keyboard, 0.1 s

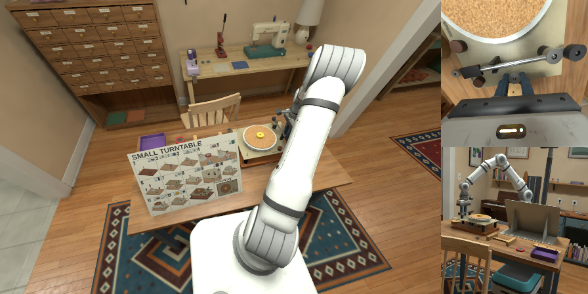R 360 644 612, 0 100 0, -12 0 99, 24. Base. Head -11 51. Camera 1546, 0 78 62, 100 0 0

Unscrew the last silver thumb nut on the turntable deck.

> q12 x10
